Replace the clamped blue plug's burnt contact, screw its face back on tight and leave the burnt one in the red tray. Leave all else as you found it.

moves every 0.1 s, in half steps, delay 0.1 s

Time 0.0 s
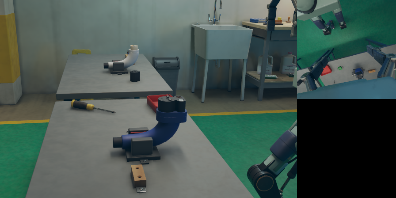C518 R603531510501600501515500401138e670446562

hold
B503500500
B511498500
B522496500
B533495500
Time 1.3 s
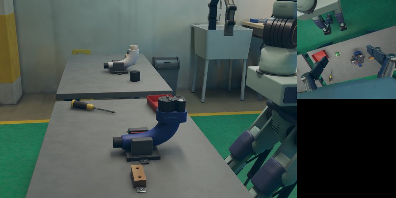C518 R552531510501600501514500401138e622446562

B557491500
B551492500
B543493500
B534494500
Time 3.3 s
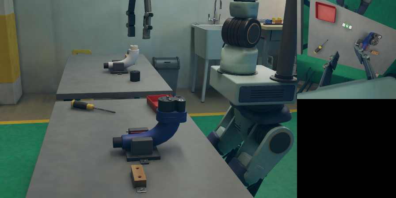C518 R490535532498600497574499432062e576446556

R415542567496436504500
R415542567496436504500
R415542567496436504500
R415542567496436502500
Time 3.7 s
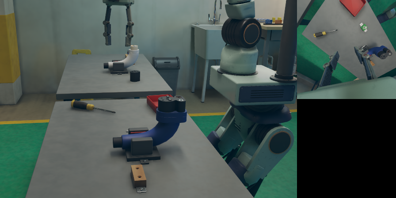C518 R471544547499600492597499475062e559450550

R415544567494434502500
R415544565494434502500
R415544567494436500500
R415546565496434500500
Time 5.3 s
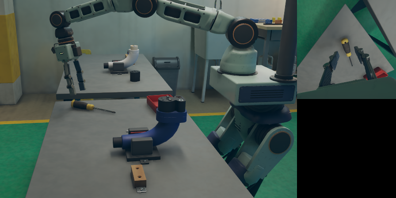C518 R427598582519598493535500594062e497512569

hold
hold
hold
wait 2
R502528498500502500500
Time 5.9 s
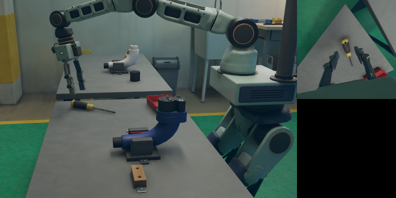C518 R427597582520598493535500594062e497513569

R504554498
R506560496500502500500
R506548498
R508542498
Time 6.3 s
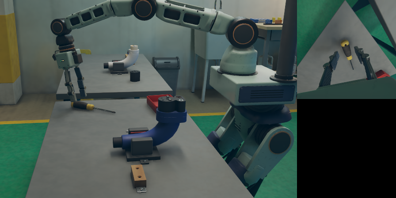C518 R427606582520598493536500593062e496515569

R506536498
R504522498
hold
hold
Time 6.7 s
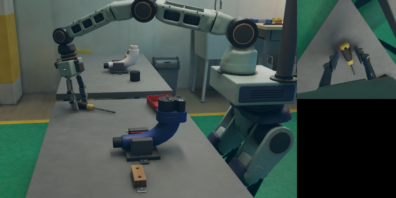C518 R429614581519598493536500593062e496517569

R500498500500500500460
R500500500500500500460
R500500500500500500460
R500500500500500500460
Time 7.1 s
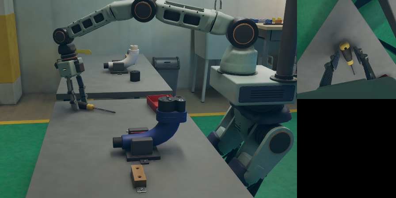C518 R429614581519598493536500593051e496517569

R500500500500500500460
R500500500500500500467
hold
hold
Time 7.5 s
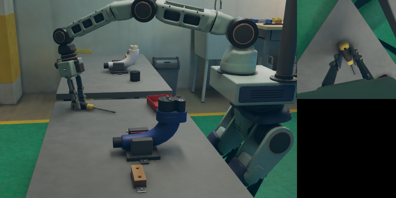C518 R429614581519598493536500593032e496517569

R500478500
R500456500
R500444500
R500446500
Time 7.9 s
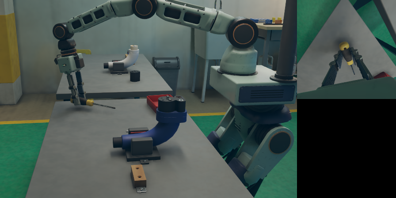C518 R429608581519598493536500593032e497514569

R500446500
R500448500
R500468500
hold
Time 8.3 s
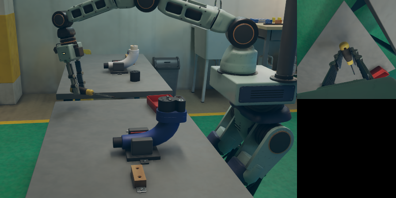C518 R429597581519598493536500593032e499508569

hold
hold
hold
B495500500
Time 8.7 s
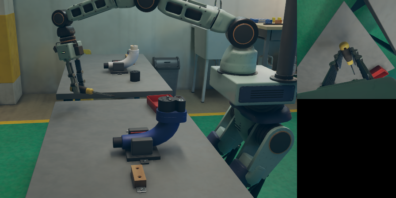C518 R429596581519598493536500593032e499508569

B483500500
B468501500
B455501500
B450501500
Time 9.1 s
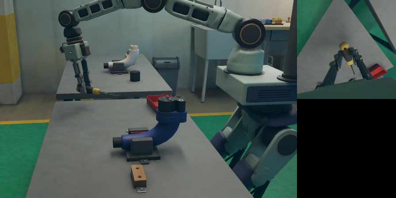C518 R438597583520598493536500593032e505508570

B453501500
B463501500
B479501500
hold
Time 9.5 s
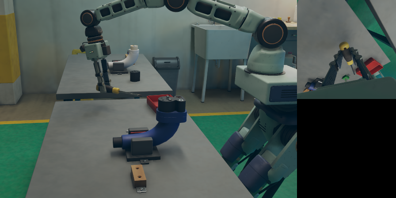C518 R457596585519598493536500593032e525508572

hold
hold
hold
hold
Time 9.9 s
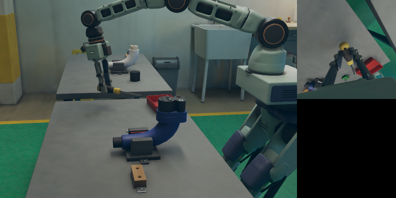C518 R456597585519598493536500593032e526508572

hold
R502480496500518500500
R506456490500538500500
R510434486500556500500
R512422482500570500500
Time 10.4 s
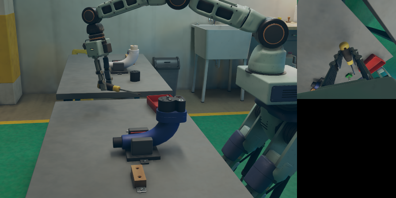C518 R457592584518598490548500588032e528504572

R512416482500576500500
R512414480500578498500
R516420476500578498500
R518430472500578498500e548432467
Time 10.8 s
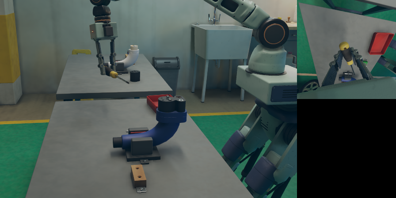C518 R459575580510598482587500549032e535488570

R522440468500580500500e551432459
R524452464500580500500
R527460458500578498500
R529466456500578498500
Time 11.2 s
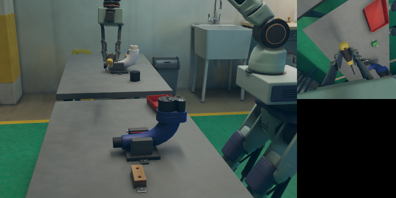C518 R464562573498598480600500491032e547473562

R529468454500578498500
R529468456500578500500
R529470456500580500500
R531470454500580498500
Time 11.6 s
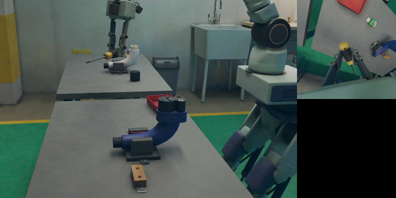C518 R471555563487598484578500437032e561462553

R531468454500578498500e557476457
R531468454500578496500
R533468450500580494500
R533468452502580494500
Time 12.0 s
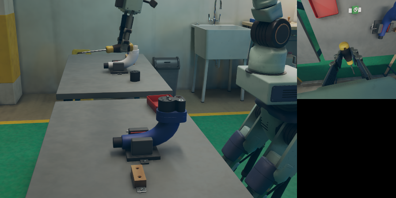C518 R478548553482598494528499404032e574456544

R533468452500578492500
R535468448498580490500
R535468448496580490500
R535468448496580490500
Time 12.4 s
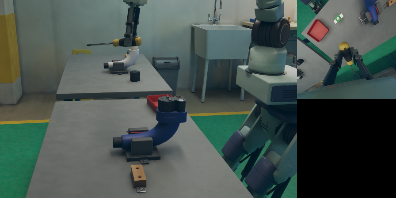C518 R485541542487599504470500405032e580455537

R537466447490578490500e510506472
R537466443484576486500
R539464439470568480500
R541464437458560475500
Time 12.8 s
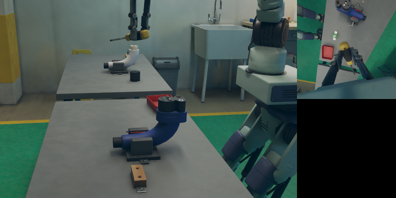C518 R493534531498600501422499438032e582457531

R541462439446548473500
R539462437436538473500
R537462437430534477500
R537462439428532483500
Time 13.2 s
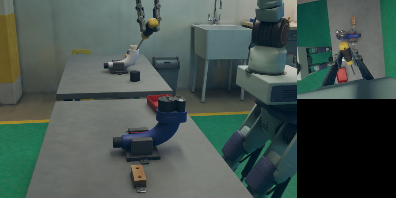C518 R502526517512592463404501471032e581455538

R539464439426532489500e545474551
R539470437426532493500e551476549
R537490439432530495500e541484539
R535512444438528499500e522492522
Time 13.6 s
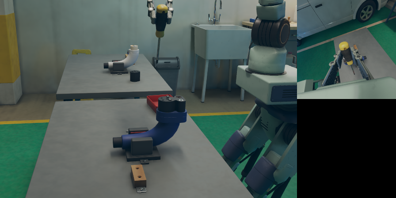C518 R511518503506558418400501494032e589450549

R525528460456520501500
R516532478476512500500
R506522490490506500500
hold
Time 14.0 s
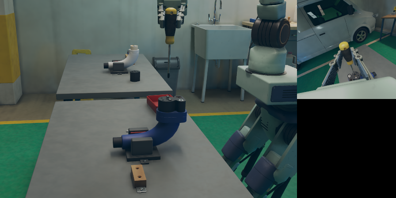C518 R517523494492527404400503509032e590449550

hold
R500500500
hold
hold
hold
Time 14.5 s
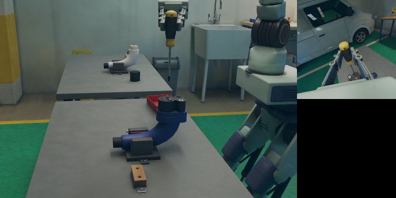C518 R517524494491526404401503510032e589450549

R500524500500496502500
R498546500502494502500
R496536500
R500512502500498500500
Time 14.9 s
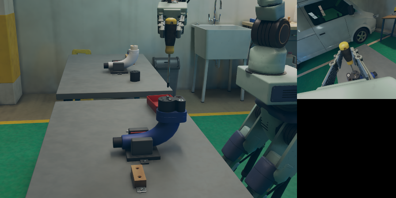C518 R516530494493526404400502507032e585452546

hold
hold
hold
hold
R500510502500498500500
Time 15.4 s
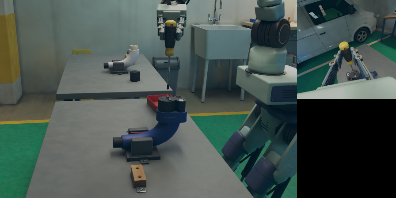C518 R517530494494526404400502507032e583452545

R498522504
R498520502
R500514498
R502508496
